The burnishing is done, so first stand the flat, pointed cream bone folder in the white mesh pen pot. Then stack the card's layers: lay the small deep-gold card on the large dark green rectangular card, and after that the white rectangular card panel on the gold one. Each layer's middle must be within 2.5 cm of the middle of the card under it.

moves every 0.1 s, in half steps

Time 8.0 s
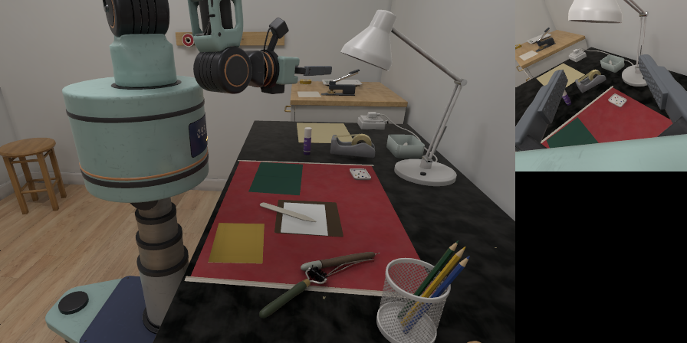C524 R528521430573507568568500427080e471424399

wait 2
Re504500494
Re507500490
R500502500e512500484
Re514498478
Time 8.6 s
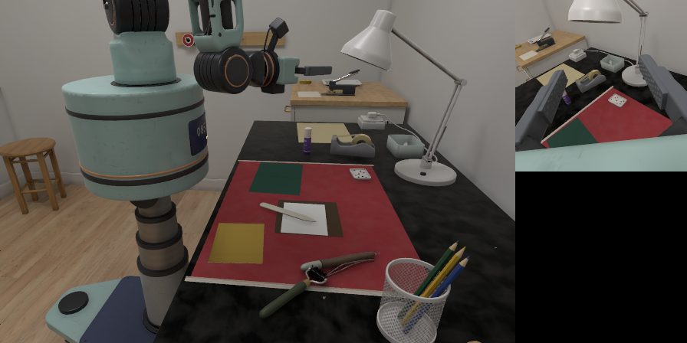C524 R528521430573507568568500427080e472424398

Re517498475
Re518498472
Re518498472
Re519498474
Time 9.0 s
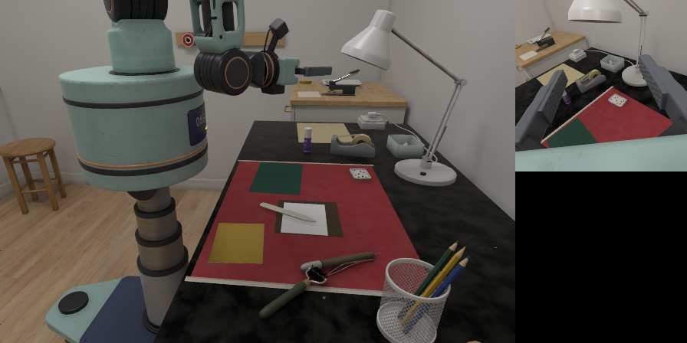C524 R528521430573507568568500427080e475423394

R498500501e519498474
Re519498474
Re517498475
Re514498478
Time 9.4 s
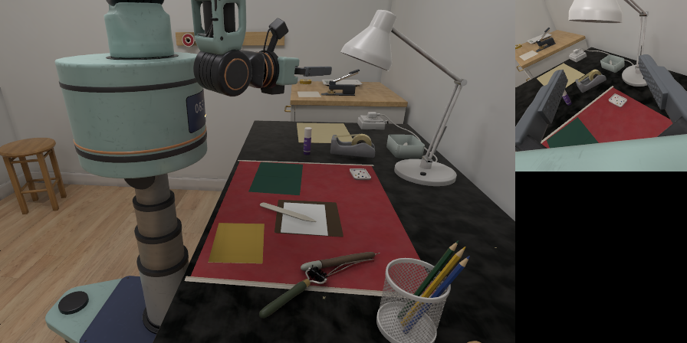C524 R528521431573507568568500427080e478423389

R500498500e512498484
Re509498487
hold
Re504498494
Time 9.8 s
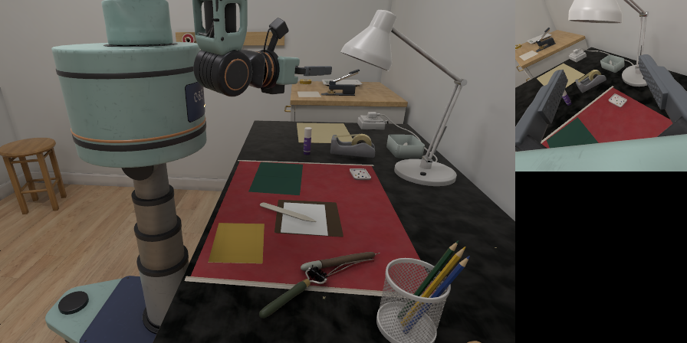C524 R528521430573507568568500427080e479423387

hold
hold
hold
hold
R497506499487490499500
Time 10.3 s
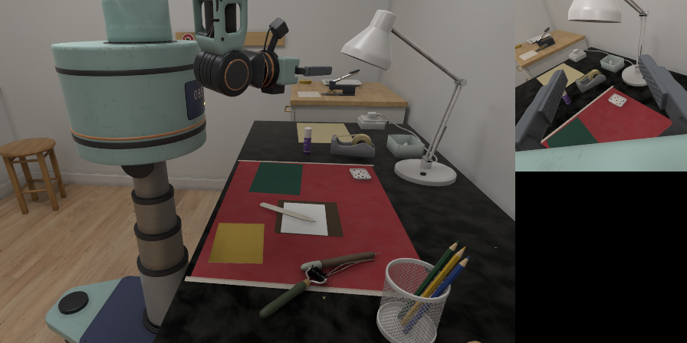C524 R528521430573507568568500427080e480423387

R496516500474480496496
R495524498463472495500
R495528498459470497494
R494528496459470497500
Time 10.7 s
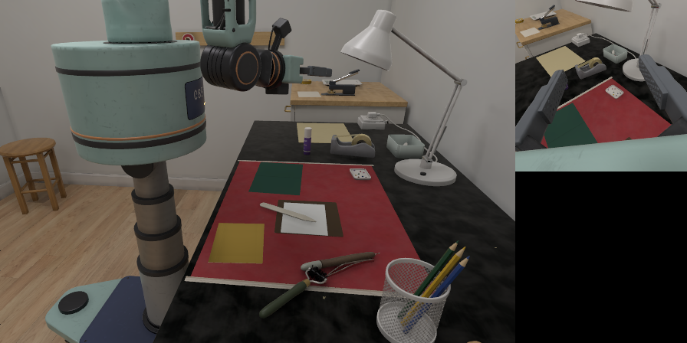C524 R528524430565517574576487437076e482420390

R493528494459468497496
R493528494458468495500
R492528493456468496500
R492528493456470496500
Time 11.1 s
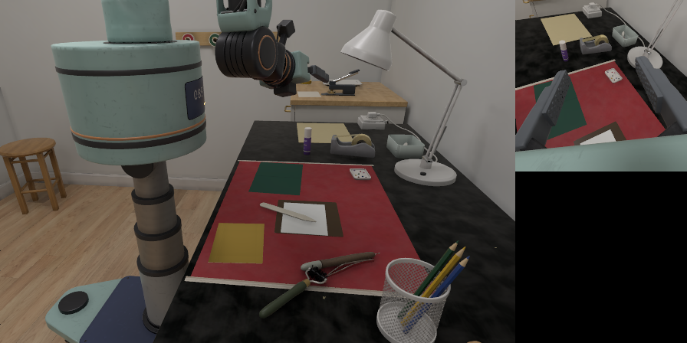C524 R526529429552533579585472456072e485416395

R494528492459470497496
R494530492459468497500
R495530489459468497500
R493528490458468495500
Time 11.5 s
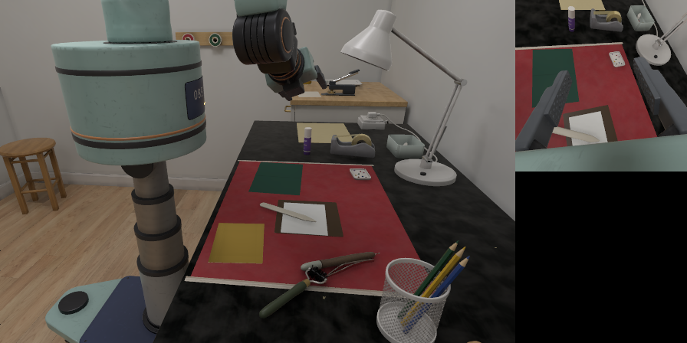C524 R526534428539550577590462479068e489412401

R492528488456470496496
R493528485456470496500
R496526486457470497500
R496526486459468497500
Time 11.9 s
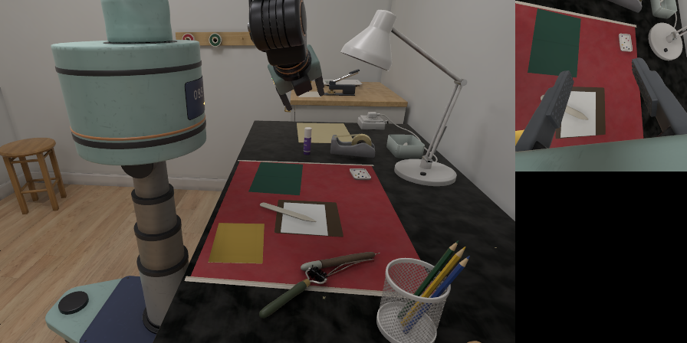C524 R525538426528567569590457504064e491408408

R495526485459468497496
R494526483458468495500
R495526485458470495500
R497526484458470495500
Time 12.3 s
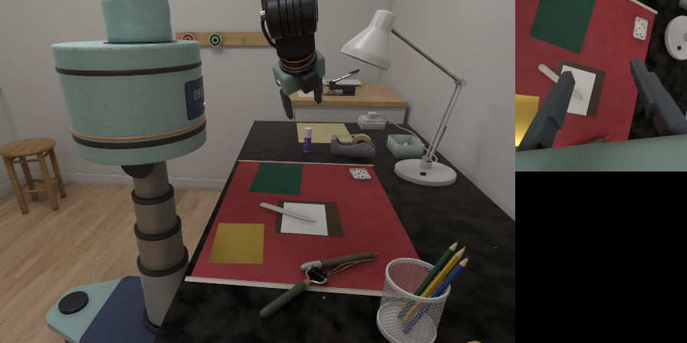C524 R524543423519581556586459530060e494405415

R497524484457470497496
R498524481457468497500
R498524481457468497500
R498524481458468495500
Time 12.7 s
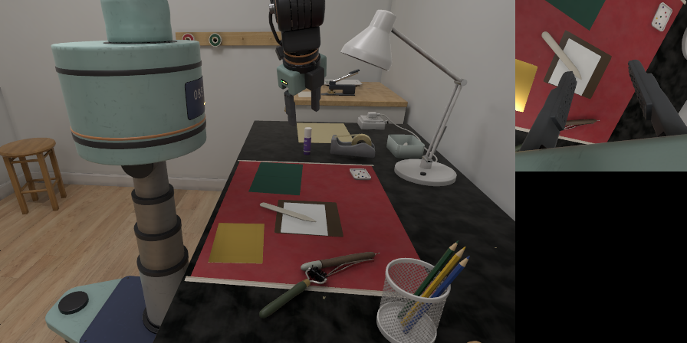C524 R524547420513591538578467553056e496403421

R499522478458470495495
R499520478458470495500
R500520480459470497500
R500520480457468497500
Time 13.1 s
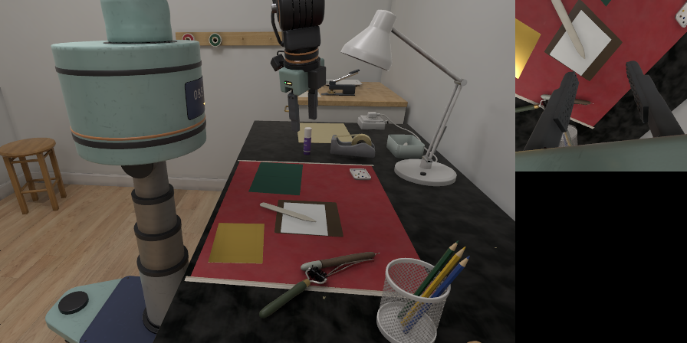C524 R524551417511598518566479572051e497401425

R502520479457470497496
R500520480458468495500
R500520480458470495500
R496524482458468495500e480526430
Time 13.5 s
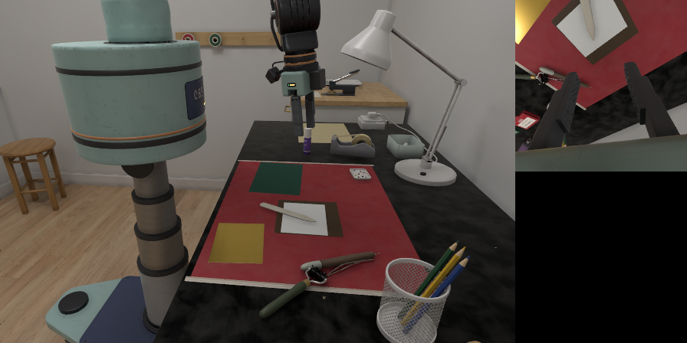C524 R524554414513599497552496586047e496402421

R492528486458470495496e493540435
R484540498464476492500e498558426
R475552507473486488500e501578419
R463568519486498482500e494604400
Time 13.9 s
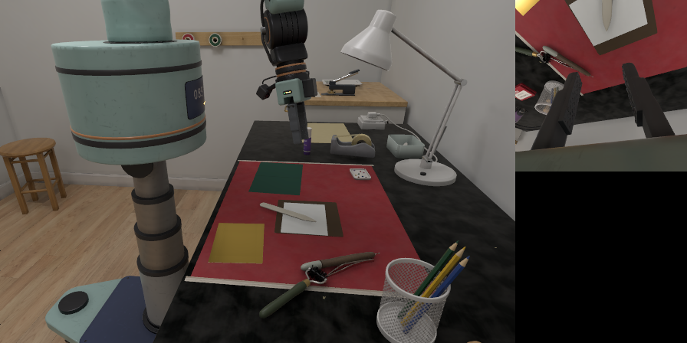C524 R522560413518596479539513591043e495410410

R454580529494510476495e489630389
R444594541501516473500e482658381
R436602548505520472500e476684388
R432608553507520471500e472702403
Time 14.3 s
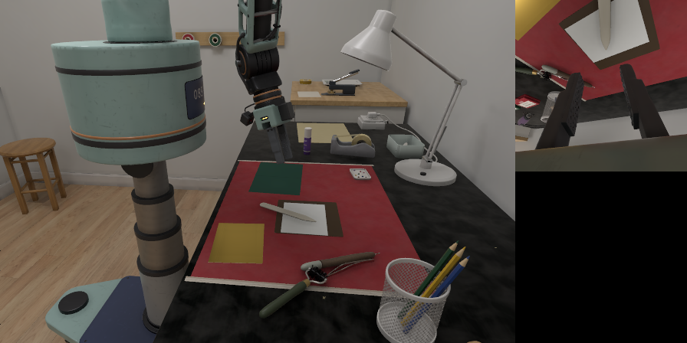C524 R515572417527593475545511589038e494433392

R432604553506518473500e470698424
R449576538504514479500e477650453
R470542522501508488497e488582477
Re494530492
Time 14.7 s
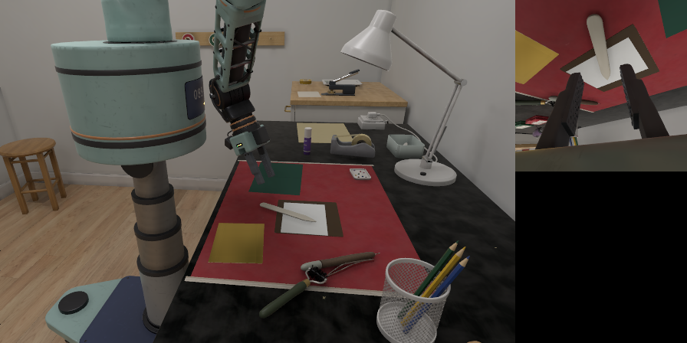C524 R505588424538589475555500584038e490460383

hold
R498500501500500500497
hold
R500498500
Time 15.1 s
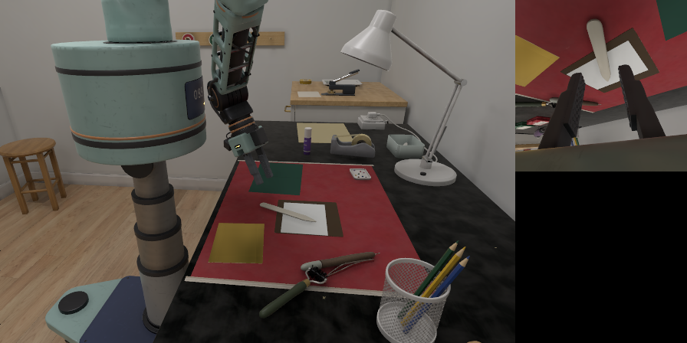C524 R504589425538589475555500584035e490461382

hold
hold
R506536495
R513570490500502500495
R515592489e505582506
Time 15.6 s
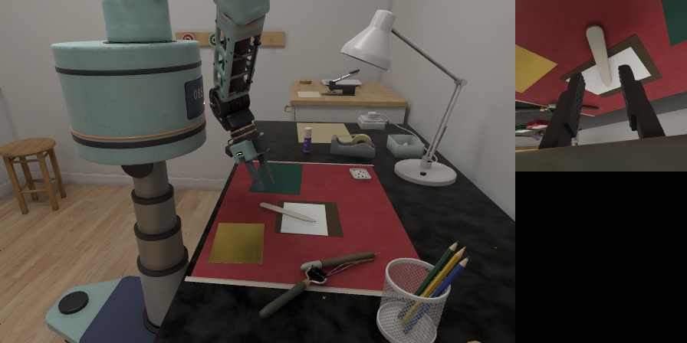C524 R505593424538589475555500584035e490464383

R511586491e500578504
R505566496
R501546497
R500526500
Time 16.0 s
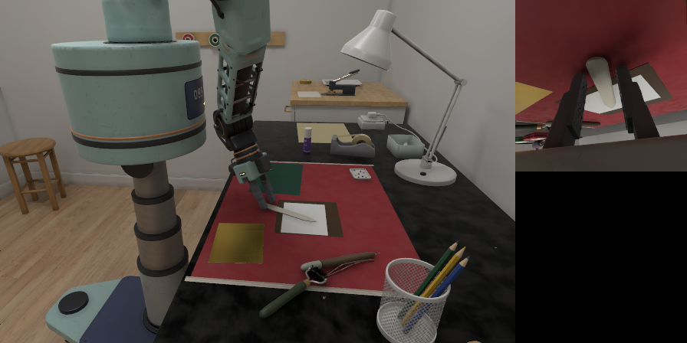C524 R507606423538589474556500583030e490475384

hold
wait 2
R500504500500500500490
R500504500500500500490
R502504499500500500490
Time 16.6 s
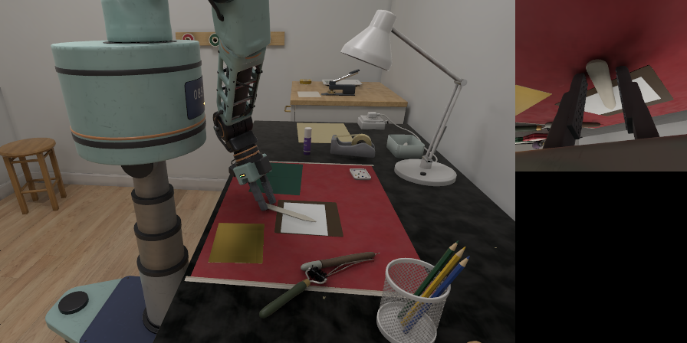C524 R507606423539589474556500583030e490476384

hold
R500502500501500502480
hold
hold
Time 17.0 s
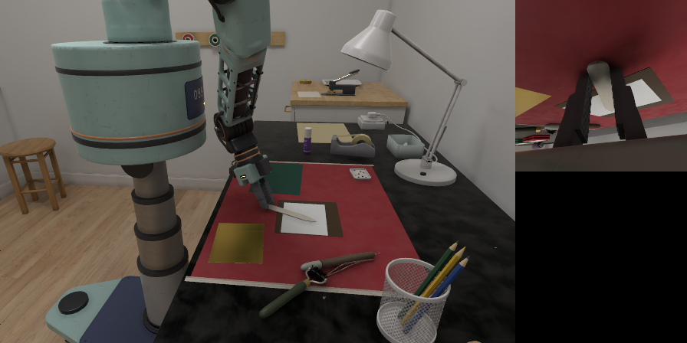C524 R507607423538589475556500583019e490476384

R500496500
R500488500
R500472500
R500442500
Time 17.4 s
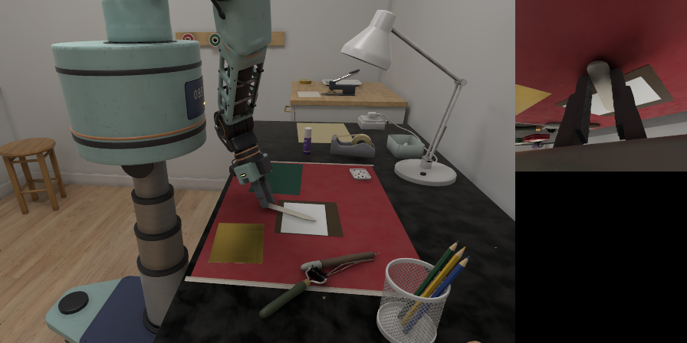C524 R507605423538589475556500583018e491475384

R500418500e497426493
R500428500
hold
hold
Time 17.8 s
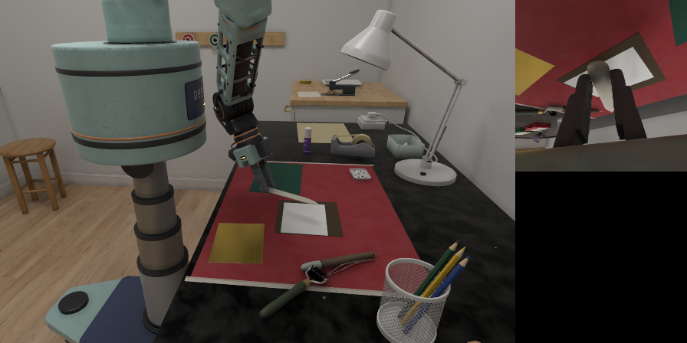C524 R507595423538589475556500583018e490465383

hold
hold
R495490478490490507500
R491482456481478515500
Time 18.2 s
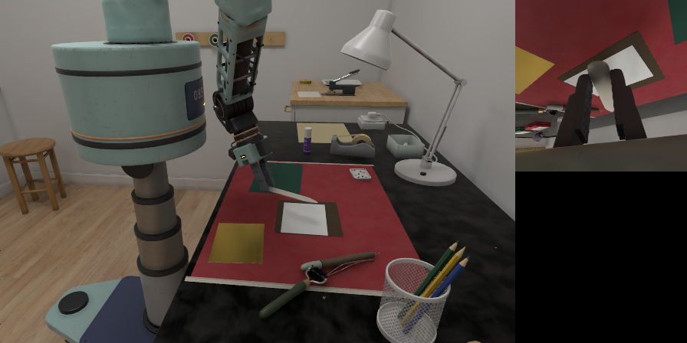C524 R507594422537589474555501584018e490464383

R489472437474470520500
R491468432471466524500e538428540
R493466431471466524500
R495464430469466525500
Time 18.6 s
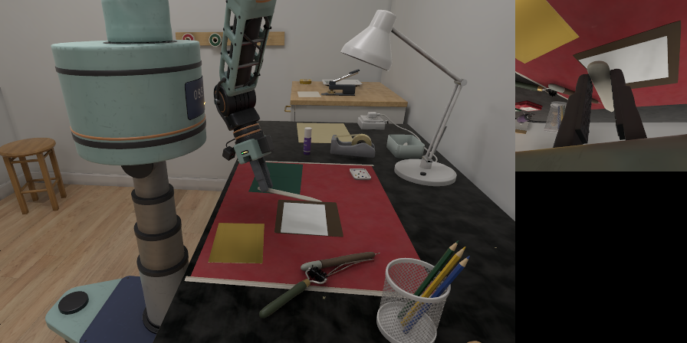C524 R506590412532589467538520590018e496453389

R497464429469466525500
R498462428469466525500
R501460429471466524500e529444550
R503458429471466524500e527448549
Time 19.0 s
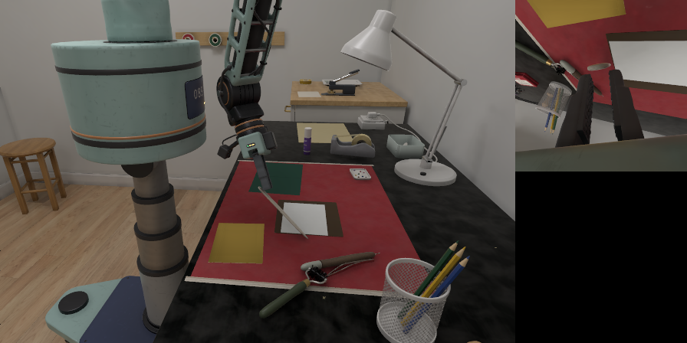C524 R505584400528586458516539591000e502443397

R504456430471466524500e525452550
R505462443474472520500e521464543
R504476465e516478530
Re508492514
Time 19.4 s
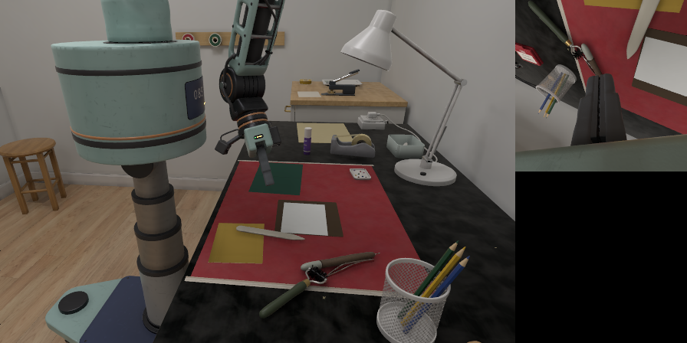C524 R506578391526583450496552585000e505436404

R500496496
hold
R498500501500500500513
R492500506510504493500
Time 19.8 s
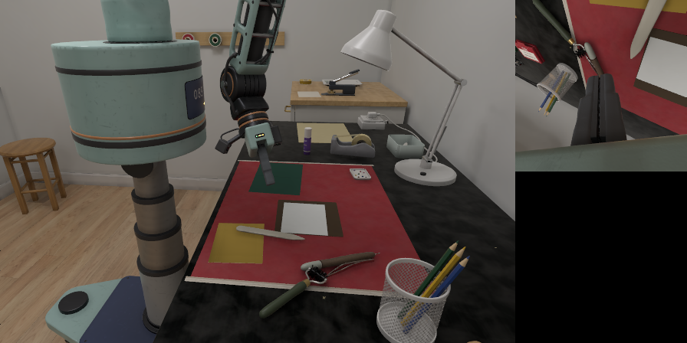C524 R506578390526583450495553585000e506436405

R483502512521510488526
R474502516531514482500
R471504518537516479523
R471502519538516476500
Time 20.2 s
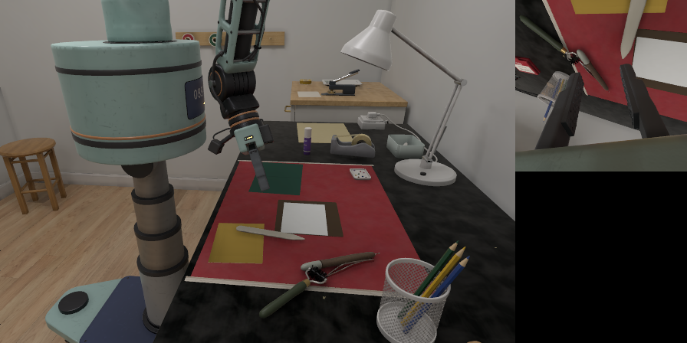C524 R503578393530587461506538592039e497435395

R471502519539518476507
R466508522539516476500e376514404
R460520523538516478491e367532404
R445542529538516478500
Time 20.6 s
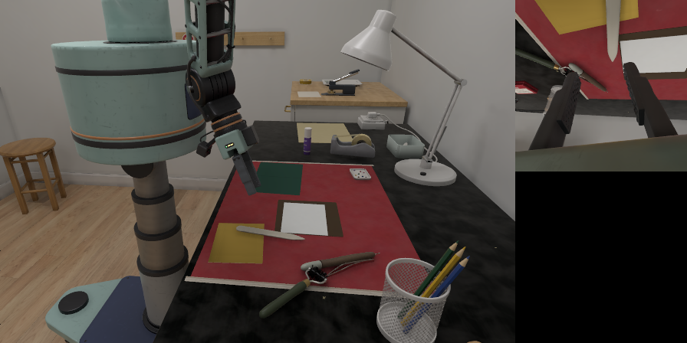C524 R498579395537589475517519597045e479436380

R433560532537516479500
R442554528528512483500
R465534516
R488512508506502495500
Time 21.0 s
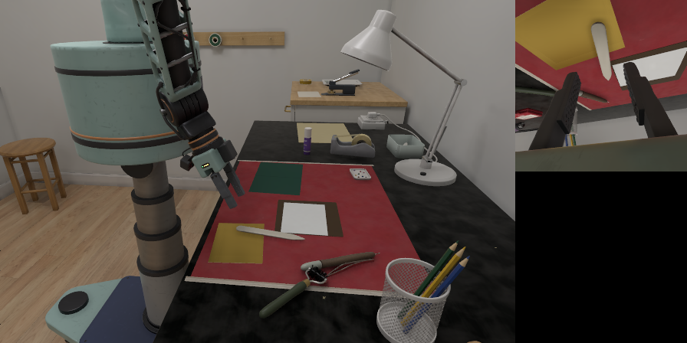C524 R489588399545589488526500597045e459448368

hold
hold
hold
hold
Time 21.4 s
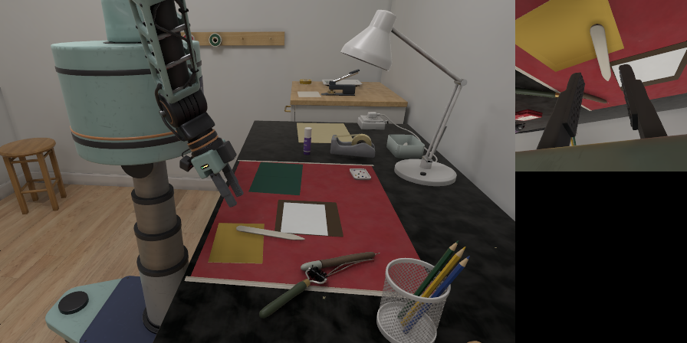C524 R489588400545589488526500597036e458449367

hold
hold
R515536495500502500497
R530570493500502500494
R534594493
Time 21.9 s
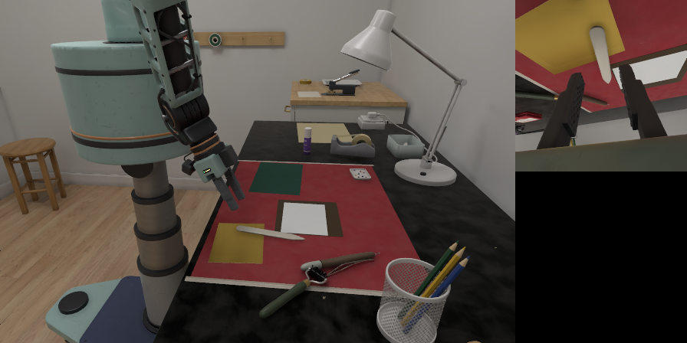C524 R490592399545589488526500596036e460453367

R526590495
R512568497e508568499
R504548498
R500526500
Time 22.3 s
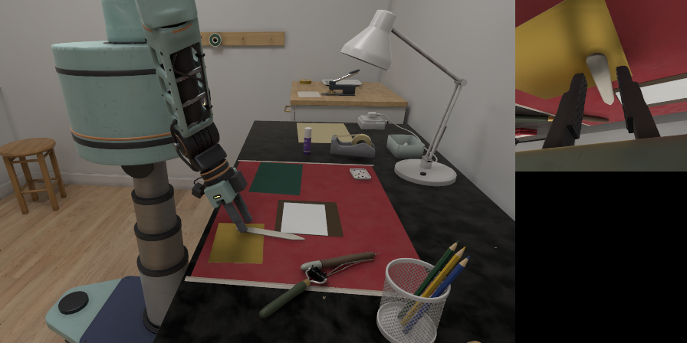C524 R494605398545589488527500596030e463465367

hold
hold
R500504500
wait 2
R502504499500500500490
R502504499500500500490
R502504499500500500490
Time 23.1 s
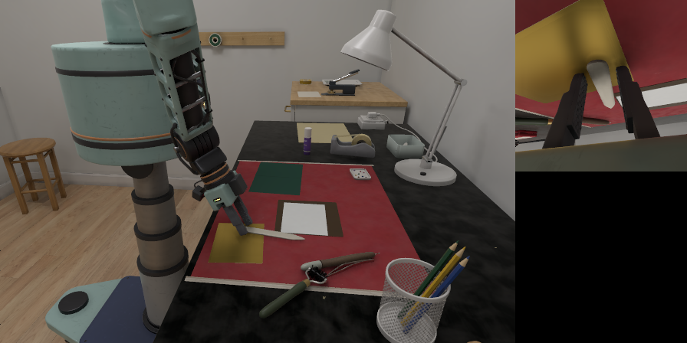C524 R494606398545588488527500596030e462466367

hold
hold
R503500501500500500480
hold
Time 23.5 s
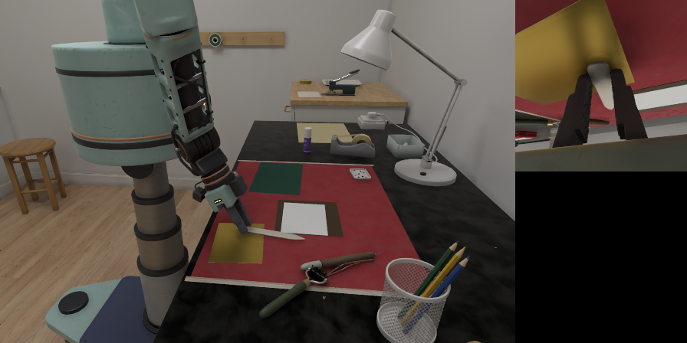C524 R494606398545589488527500596019e463467367

hold
hold
R498496501
R498488501
R498472501
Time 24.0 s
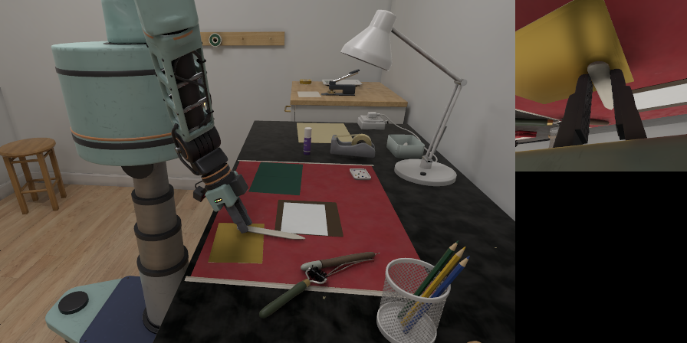C524 R494606398545589488527500596018e463466367

R500442500
R500418500
R500428500
hold
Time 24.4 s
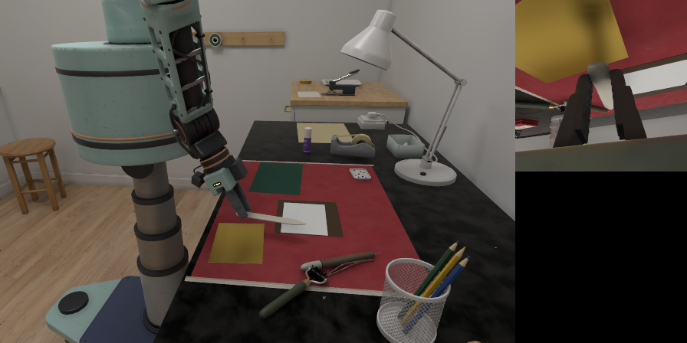C524 R494595398545589488527500596018e463456368

R500486500
hold
hold
hold
R502492479488490503500e514488507
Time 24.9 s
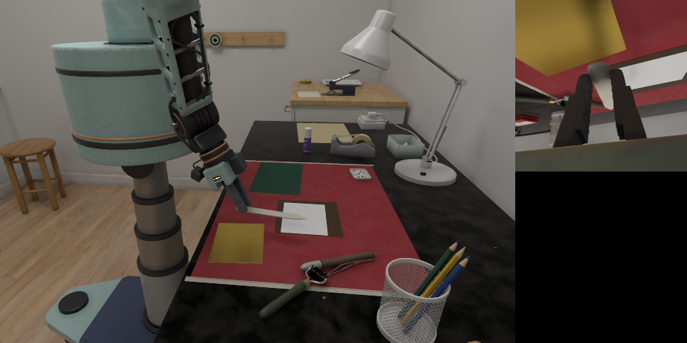C524 R494594398545589488527500596018e463454368

R502486460476480506500
R504478441467470508500
R506474436465466509500
R507472433463466510500
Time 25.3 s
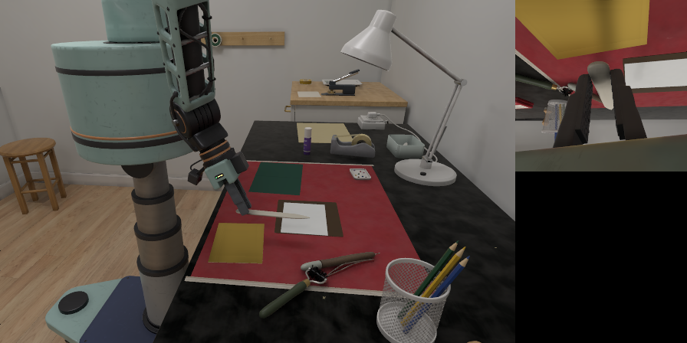C524 R495591391544588481513515598018e469449371

R510470434463466510500
R511468436464466512500
R515466436463466510500
R515464436463466510500e543468533
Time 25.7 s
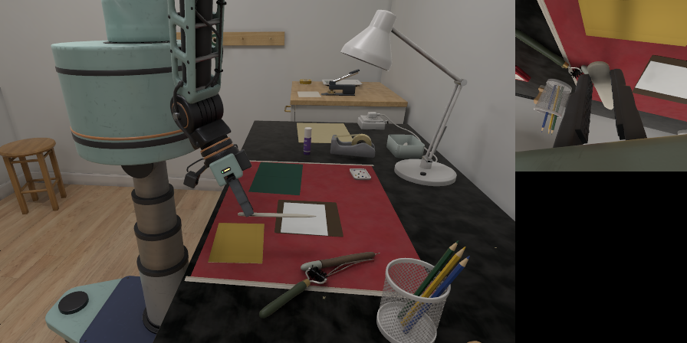C524 R497586380544585472493535594018e477443377

R518462437463466510500e542470534
R520460438463466510500e539472533
R523460439463466510500e536472532
R524458441463466510500e537476534
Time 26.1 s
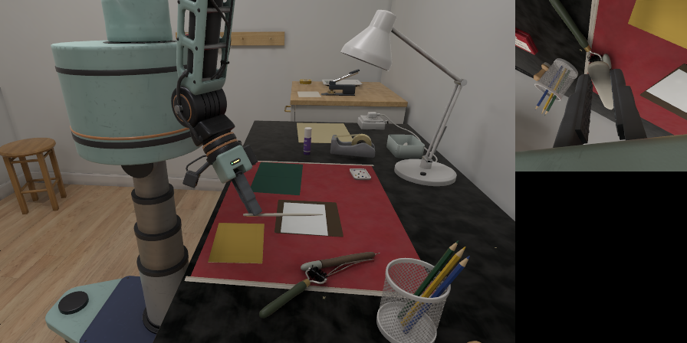C524 R500580370546581463473552581018e484438382

R524458441463468510500e534480533
R529456443463466510500
R532456444463466510500
R533454446463466510500
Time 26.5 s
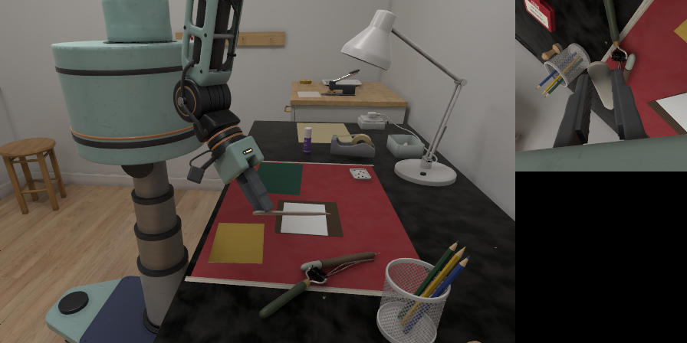C524 R505573361549575456456565562018e489435388

R534454449465466509500
R535452451465466509500
R536452453463466510500
R537454455463466510500
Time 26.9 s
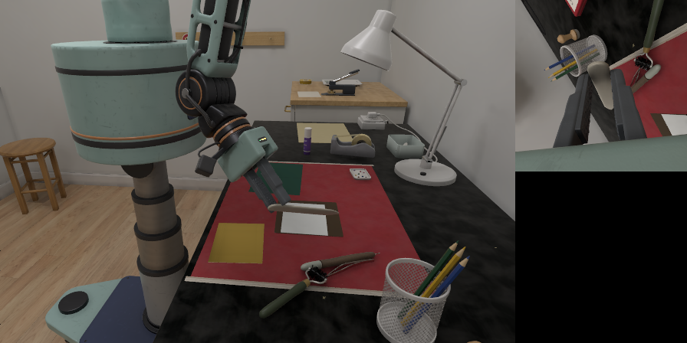C524 R510566353554568451443573538018e494432393

R538454457463466510500
R541454460463466510500
R542454461465466509500
R544456465462466508500
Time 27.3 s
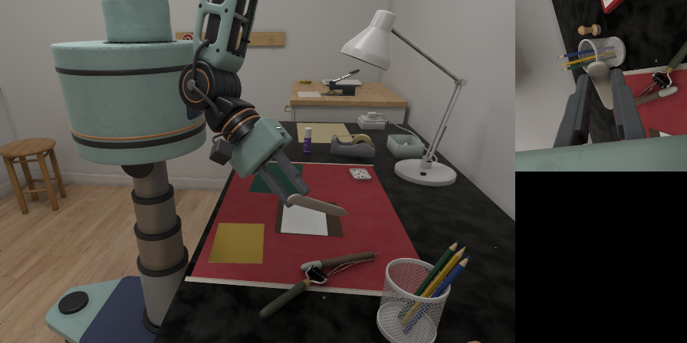C524 R516560347559562449435574514018e498431398

R543458468464466507500
R542460470463466510500
R542460472463466510500e516502517
R544462476463466510500
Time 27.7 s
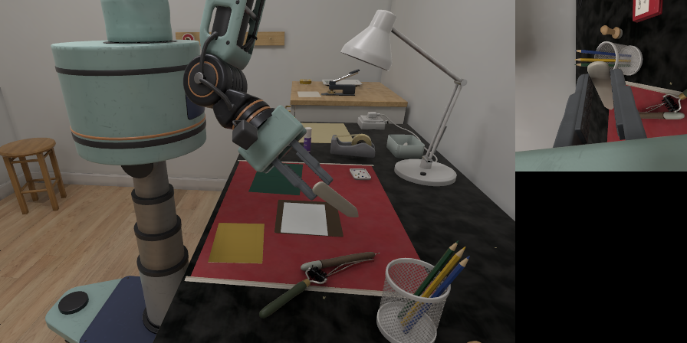C524 R524552341567554449431570483018e501432401

R545466478465466509500
R544468480465466509500
R543470483465466509500
R543472487463466510500
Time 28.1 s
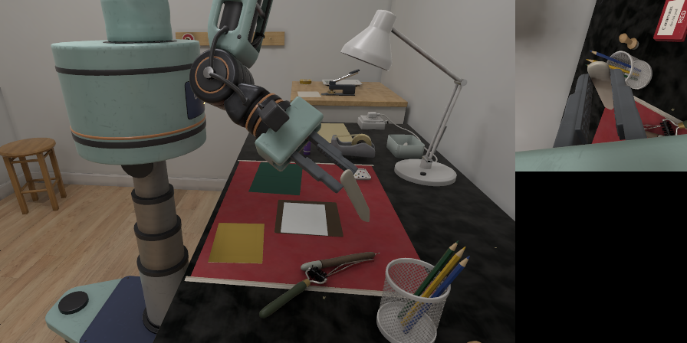C524 R531547338574548453433560456018e504433404

R543476487463466510500
R542480490463466510500
R542482492464466507500
R540484495464466507500
